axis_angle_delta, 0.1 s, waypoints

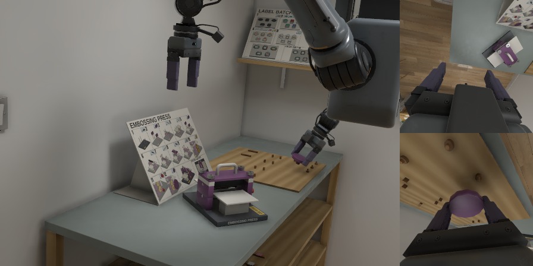R 318 -570 919, 45 22 -87, -78 57 -26, 72. L 432 315 1300, 0 0 -100, 0 -100 0, 94. Base. Camera -181 1391 1459, 44 -87 -23, -88 -47 8

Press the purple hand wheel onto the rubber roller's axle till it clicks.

right position: -0.1 3.0 0.3; rotation: -0.20 -0.40 0.89 12.1; gripper: 6.3
left position: 0.0 0.0 0.0
base: -0.1 0.0 0.0
